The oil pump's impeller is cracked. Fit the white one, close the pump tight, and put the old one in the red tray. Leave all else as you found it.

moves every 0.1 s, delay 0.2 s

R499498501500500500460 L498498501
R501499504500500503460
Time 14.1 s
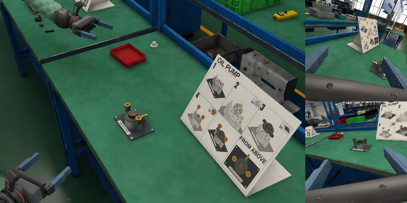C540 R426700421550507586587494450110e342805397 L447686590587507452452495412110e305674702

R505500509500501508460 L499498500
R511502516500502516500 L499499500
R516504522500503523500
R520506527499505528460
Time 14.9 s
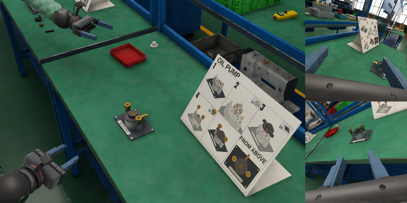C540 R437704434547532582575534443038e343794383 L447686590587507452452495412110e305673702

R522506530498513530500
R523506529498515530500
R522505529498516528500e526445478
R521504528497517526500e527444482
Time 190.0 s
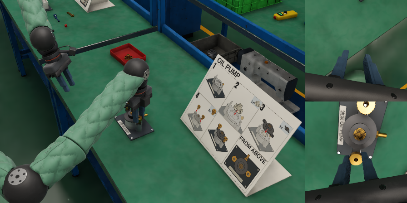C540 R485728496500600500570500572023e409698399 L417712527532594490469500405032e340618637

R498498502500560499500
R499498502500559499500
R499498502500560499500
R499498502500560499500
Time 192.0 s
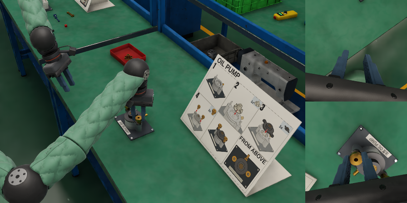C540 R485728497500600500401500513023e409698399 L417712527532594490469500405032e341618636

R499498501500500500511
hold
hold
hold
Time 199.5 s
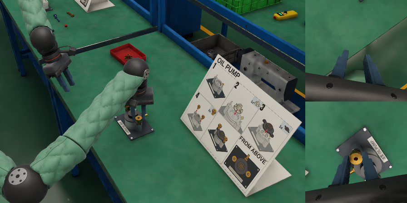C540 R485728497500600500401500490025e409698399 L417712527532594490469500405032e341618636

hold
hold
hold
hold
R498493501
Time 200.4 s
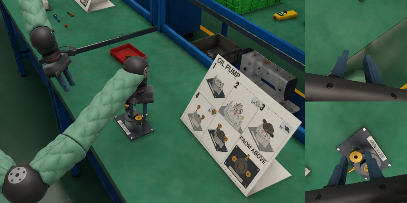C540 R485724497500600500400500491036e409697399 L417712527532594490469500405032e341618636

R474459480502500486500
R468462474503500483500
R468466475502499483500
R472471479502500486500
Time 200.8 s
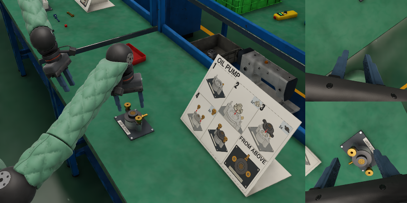C540 R477707490515599502402515491070e404692392 L417712526532594490469500405032e341618636

R480479486501500490500
R488488492501500494500
hold
hold
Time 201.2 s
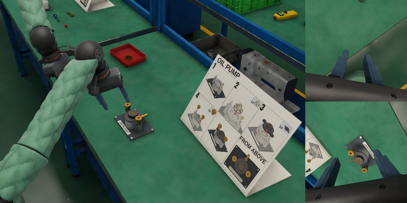C540 R467697483533594505406533491070e393691378 L417712527532594490469500405032e340618637

hold
hold
hold
hold
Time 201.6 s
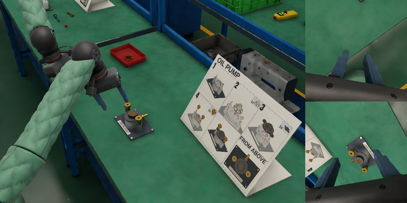C540 R467697482534594505406534492070e392691377 L417712527532594490469500405032e341618637

hold
hold
hold
hold
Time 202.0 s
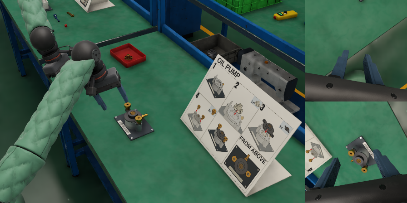C540 R467697482534594505406534492070e392691377 L417712527532594490469500405032e341618636

hold
hold
hold
hold
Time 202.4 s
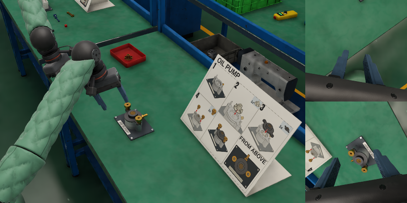C540 R467697482534594505406534492070e392691377 L417712527532594490469500405032e341618636

done
